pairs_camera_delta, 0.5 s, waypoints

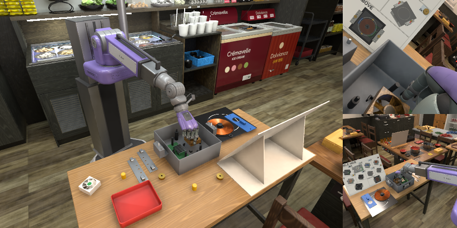R 88 111 942, 0 84 54, 51 46 -73, 27, tips 15 14 122, 15 80 123, 7 31 72, -8 28 66, -17 31 57. Base. Camera 668, 0 -84 -54

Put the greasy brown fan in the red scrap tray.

position x=-39 y=-43 z=-91 rotation rx=+0.0 ry=+0.2 rz=+0.1 grip=-15 thumb thumb_x=+1 thumb_y=+15 thumb_z=-3 index index_x=+1 index_y=-15 index_z=-1 middle middle_x=+0 middle_y=+1 middle_z=-2 ring ring_x=+0 ring_y=+1 ring_z=-2 little little_x=+1 little_y=+0 little_z=+1
